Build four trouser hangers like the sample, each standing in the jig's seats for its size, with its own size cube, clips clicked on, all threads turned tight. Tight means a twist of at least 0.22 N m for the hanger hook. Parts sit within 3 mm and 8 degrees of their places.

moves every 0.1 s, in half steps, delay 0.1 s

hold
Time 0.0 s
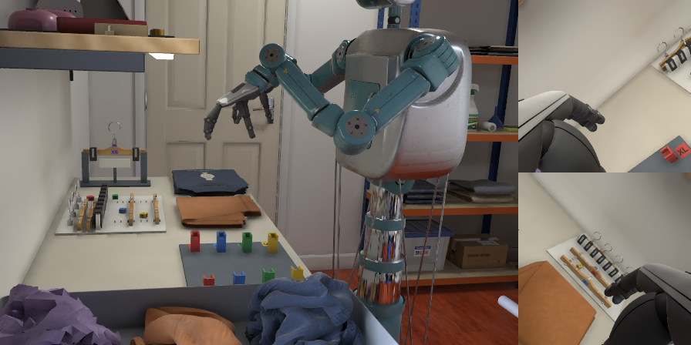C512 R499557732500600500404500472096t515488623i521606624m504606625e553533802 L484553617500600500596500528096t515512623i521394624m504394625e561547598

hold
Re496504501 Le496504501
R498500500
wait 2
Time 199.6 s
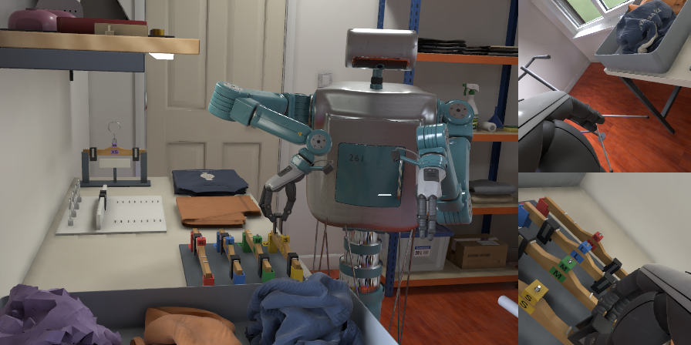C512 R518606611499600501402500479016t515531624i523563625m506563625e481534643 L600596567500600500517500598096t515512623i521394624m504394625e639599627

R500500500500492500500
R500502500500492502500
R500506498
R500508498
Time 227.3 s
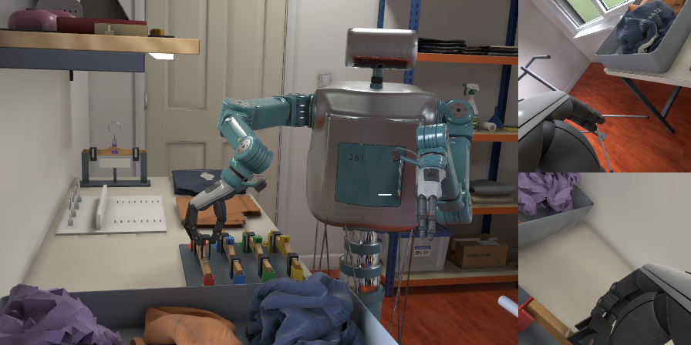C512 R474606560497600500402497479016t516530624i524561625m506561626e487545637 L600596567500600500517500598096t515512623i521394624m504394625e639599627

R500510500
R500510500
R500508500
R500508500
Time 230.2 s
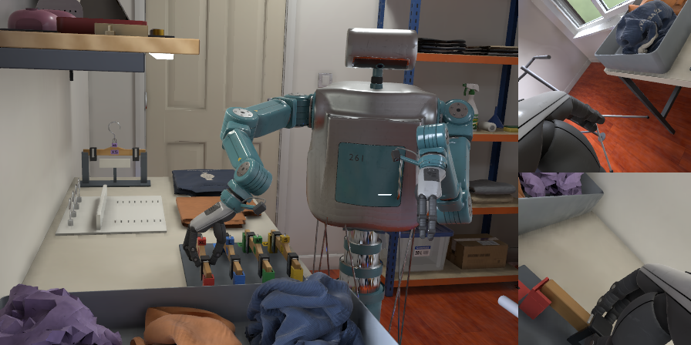C512 R474619560497600500402497478019t514529624i524563626m505563626e489551636 L600595567500600500517500598096t515512623i521394624m504394625e639599627

Rt500492500i500509500m500508500
Rt500494500i500507500m501507500
Rt501497500
hold
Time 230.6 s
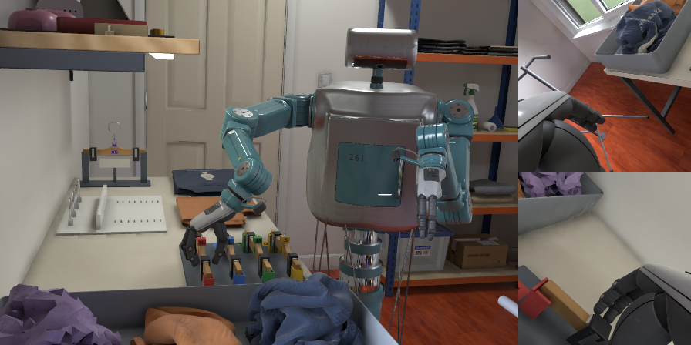C512 R474618560497600500402497478034t514522624i524571626m506571626e489551636 L600596567500600500517500598096t515512623i521394624m504394625e639599627

hold
R500496500
R500470500
R500436498
R500408500
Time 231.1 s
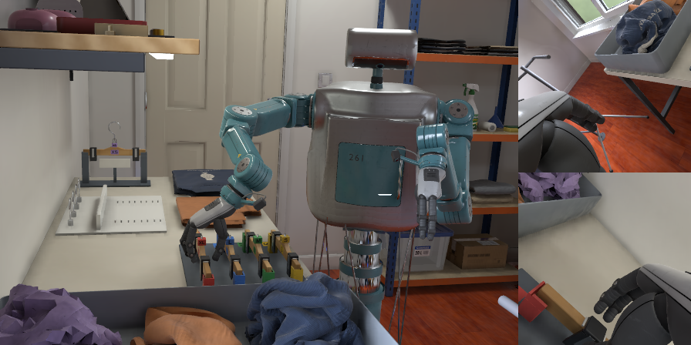C512 R474614560497600500403497478034t515522624i524571626m506572626e489550636 L600596567500600500517500598096t515512623i521394624m504394625e639599627

R502398500
R500406500
R500426500e499458504
R500458500e500474502
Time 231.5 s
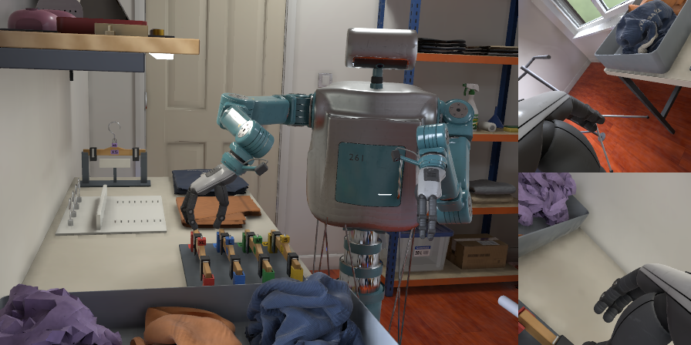C512 R474595560497600500402497478034t515522624i524571626m506572626e486541638 L600596567500600500517500598096t515512623i521394624m504394625e639599627

hold
hold
hold
hold
R500496500 L500496500
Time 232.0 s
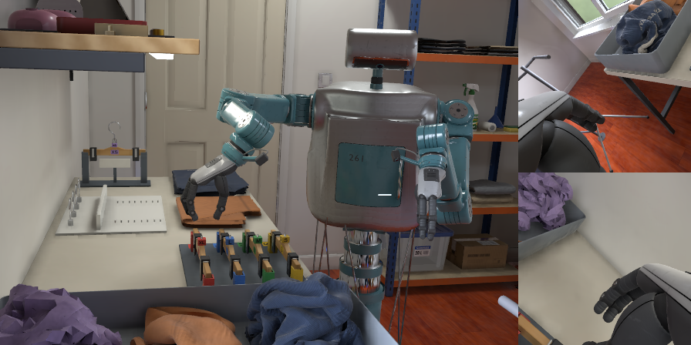C512 R474591560497600500402497478034t515522624i524571626m506572626e486537638 L600596567500600500517500598096t515512623i521394624m504394625e639599627

R500482500e501510504 L500484500e497484504
R500464500498500500500e505510505 L500466502e495466511
R498452502e511500507 L500452502498500500500e493452511
R500446502e514490502 L500444502e493448507
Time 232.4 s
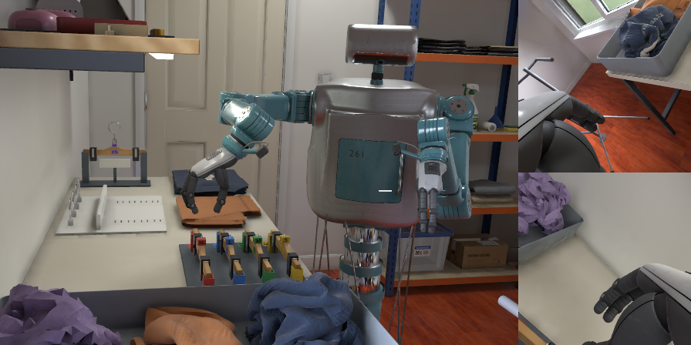C512 R474585560497600500402497478034t515522624i524572626m506572626e487538638 L600590567500600500517500598096t515512623i521394624m504394625e638596627

R500452500e516484502 L500450500e493450507
R500456500e518480502 L500456498e495452507
R500460500e518478502 L500462500e497454508
R500462500e520476499 L500460500e497454508
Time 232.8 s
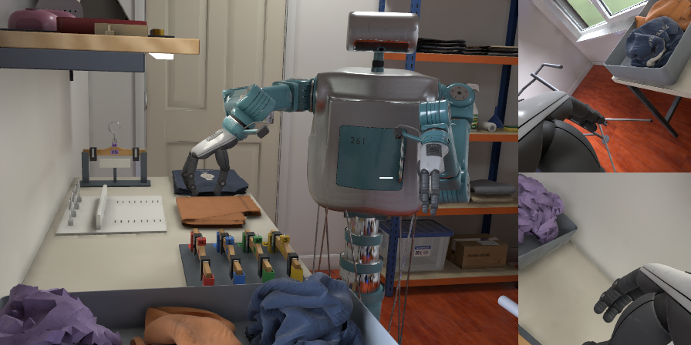C512 R474575561497600500402497478034t515522624i524572626m506572626e490535639 L600580567500600499517501598096t515512623i521394624m504394625e637585629

R500464500e522476499 L500462500e497454510
R502462500e524476499 L500460500e497452510
R500466500e526476499 L500466500e498454512
R500478498e526486499 L500478498502500500500e498466512
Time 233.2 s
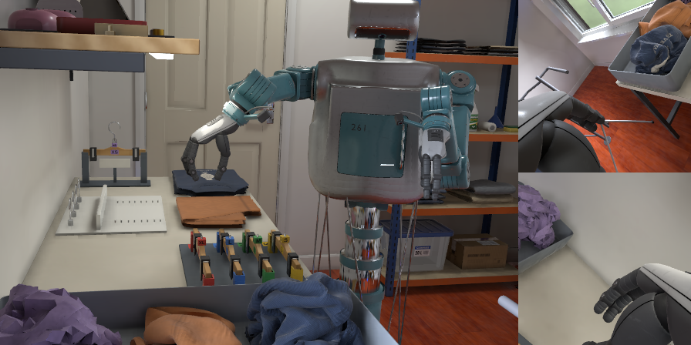C512 R474567560497600500402497478034t515522624i524572626m506572626e494530639 L600571567500600499517501598096t515512623i521394624m504394625e636575631

R500494498502500500500e522502497
hold
hold
hold
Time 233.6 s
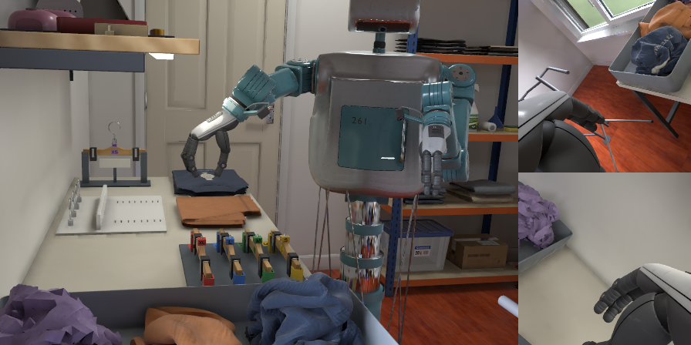C512 R474566560497600501402498478034t515522624i524572626m506572626e499529638 L600570567500600501517499598096t515512623i521394624m504394625e636571633

hold
hold
hold
Re508514499 L500500500
Re514522498
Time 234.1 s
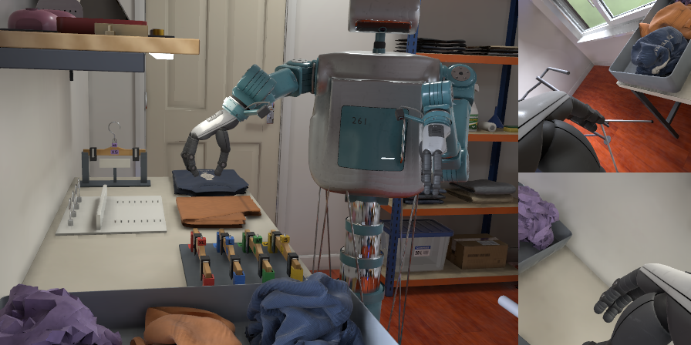C512 R474565560497600501402497478034t515522624i524572626m506572626e498529638 L600570567500600500517500598096t515512623i521394624m504394625e636571632

R502502500e520524497
Re518518498
Re518516498
hold
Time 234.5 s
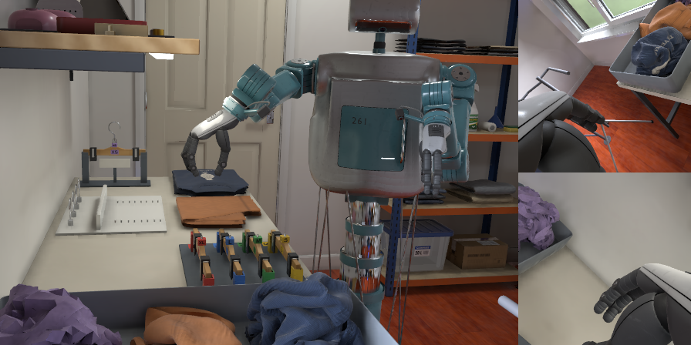C512 R474565560497600500402498478034t515522624i524572626m506572626e502533638 L600570567500600500517500598096t515512623i521394624m504394625e636571632

hold
hold
B499499501
B495496504
B487491510
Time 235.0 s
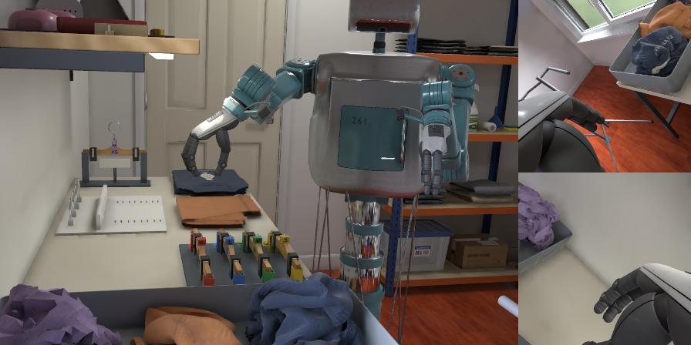C512 R474566560497600501402497478034t515522624i524572626m506572626e503534637 L600570567500600500517500598096t515512623i521394624m504394625e636571633

B477484518
B467477525
B459471531
B454467535
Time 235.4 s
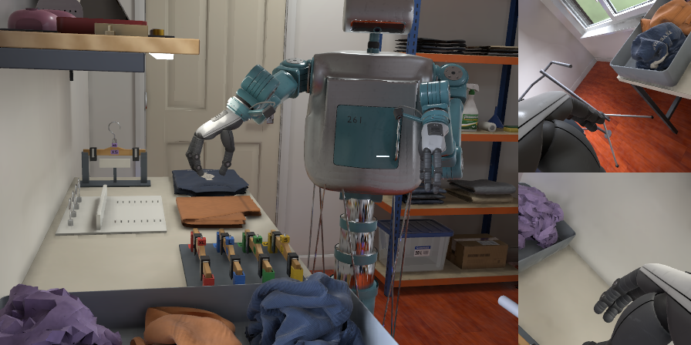C512 R477566563497600501403497474034t515522624i524572626m506572626e502534643 L602570575500600501513499599096t515512623i521394624m504394625e635571645

B451464539
B449463540
B449463540
B452465538
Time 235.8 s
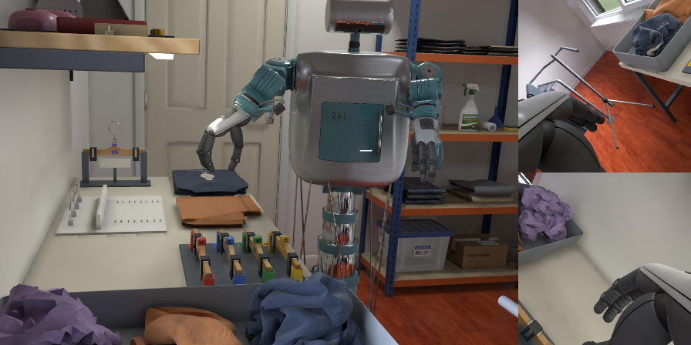C512 R482565575497600500407497462034t515522624i524572626m506572626e498534656 L605570603500600500501500600096t515512623i521394624m504394625e629571673

B456468535
B462473529
B470479523
B480485517
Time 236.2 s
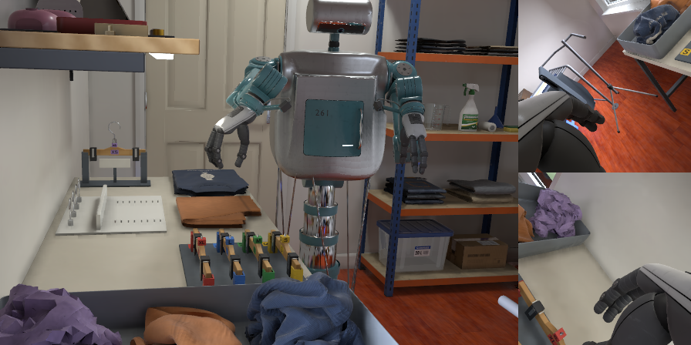C512 R485565586497600500412497453034t515522624i524572626m506572626e493534668 L605570626500600500490500600096t515512623i521394624m504394625e622571699

B489492509
hold
hold
hold
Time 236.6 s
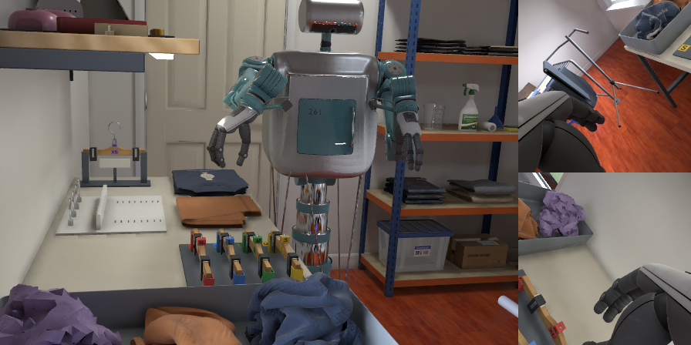C512 R486565589497600500413497450034t515522624i524572626m506572626e491534671 L604570633500600500487500599096t515512623i521394624m504394625e619571706

hold
hold
hold
hold
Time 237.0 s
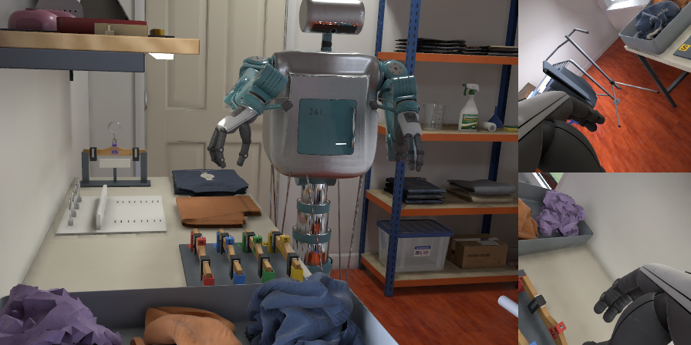C512 R486565589497600500413497450034t515522624i524572626m506572626e491534671 L605570633500600500487500599096t515512623i521394624m504394625e619571706

R474508517500502500500t500502501i500496500m500496500
R444516533500504500500t500504501i500495500m500495500
R414524541500506500500t500505500
R403526543500506498500t500505499i500497499m500497499
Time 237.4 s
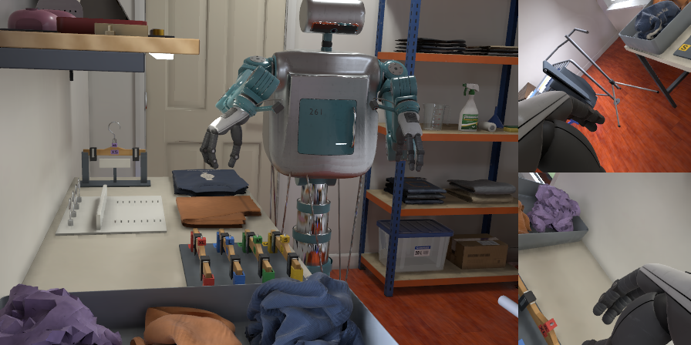C512 R481567592497600499413497451030t515523625i524569626m506569626e485539673 L605570633500600500487500599096t515512623i521394624m504394625e619571706

R399526545502506498500t500502500i500499500m500499500
R399526549502506500500
R400524551500506500500i500501500m500501500
R400524553500506500500
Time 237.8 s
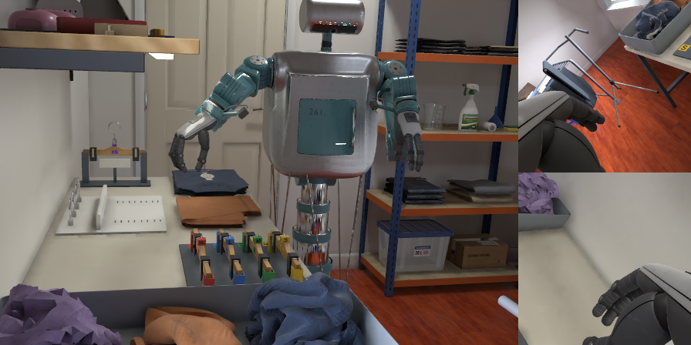C512 R458573603498600500410498456024t515527625i524566626m506566626e469547681 L604570633500600500487500599096t515512623i521394624m504394625e619571706

R400522555500506500500e427512558
R402522557
R403520559500504500500
R405520560502506498500
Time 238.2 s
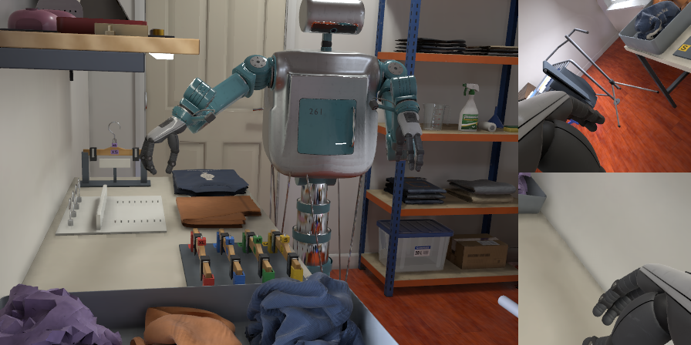C512 R437578615498600500409498458025t515527625i524567625m506567625e453550694 L604570633500600500487500599096t515512623i521394624m504394625e619571706

R405518562500506498500
R408520566500506500500
R408520570
R410520572502504500500
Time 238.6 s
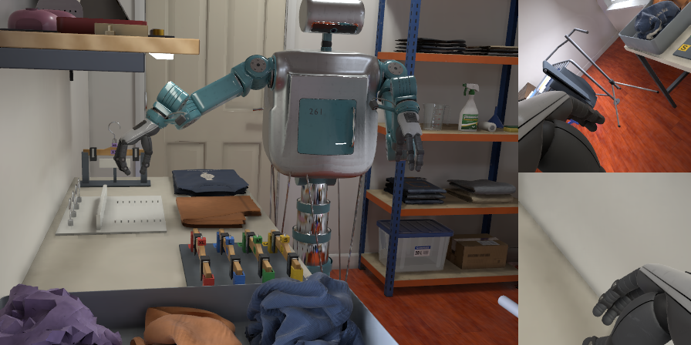C512 R418582628498600500407498462025t515527625i524567625m506567625e441550708 L604570633500600500487500599096t515512623i521394624m504394625e619571706

R413518574500506500500
R417518575500506500500
R419516579500504500500
R422518582500504500500
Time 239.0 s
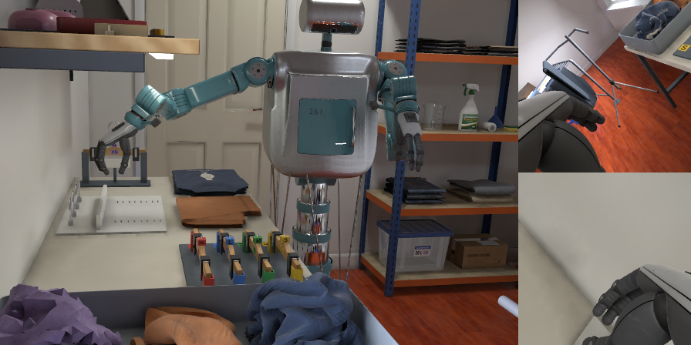C512 R400585644499600500406499465025t515527625i524567625m506567625e432546724 L604570633500600500487500599096t515512623i521394624m504394625e619571706

R424518584502504500500
R426520588502504500500
R429518592500506500500
R431520593500506500500
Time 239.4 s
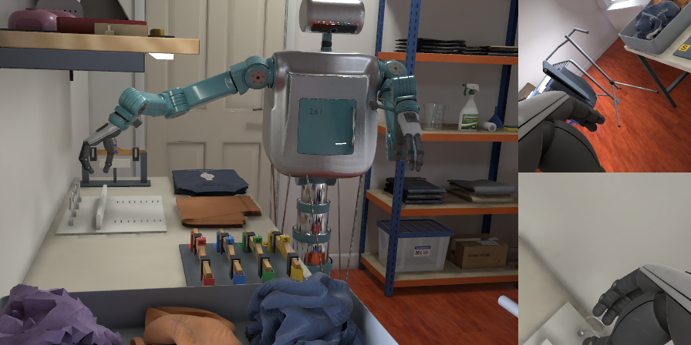C512 R384589661499600500405499468025t515527625i524567625m506567625e430546738 L604570633500600500487500599096t515512623i521394624m504394625e619571706

R433520595500506500500
R438520597502506502500
R442520598502506502500e511512553
R444520598e511508551
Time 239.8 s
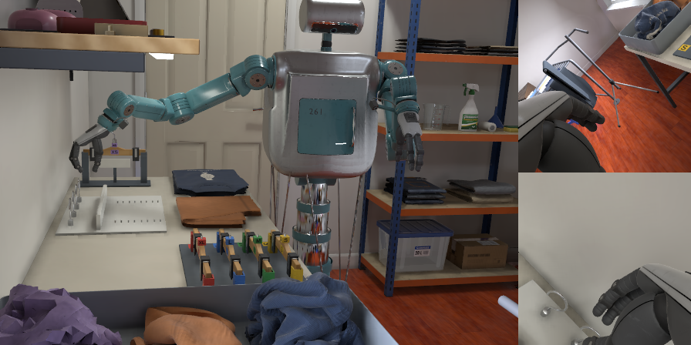C512 R371593682500600500404500471025t515527625i524567625m506567625e432552750 L604570633500600500487500599096t515512623i521394624m504394625e619571706

R446522600500504500500e512508547
R450522601500506500500e514508545
R453522603500506500500
R457524602500506500500
